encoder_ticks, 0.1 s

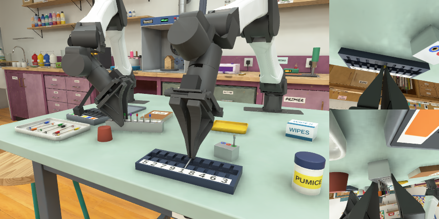R joints 13 29 94 51 46 -83, 431 -121 23, -9 70 -71, -99 -15 -1, 30. L joints 20 48 62 37 96 9, 593 116 28, 55 -8 -83, 16 99 0, 4. Camera 997 200 205, -92 -32 -23, -32 95 -1
2201,2382,3123,2624,2568,1105,30,2279,2591,2756,2467,3145,2154,4

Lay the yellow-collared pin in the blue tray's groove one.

2201,2382,3123,2624,2568,1105,20,2279,2591,2756,2464,3145,2154,19
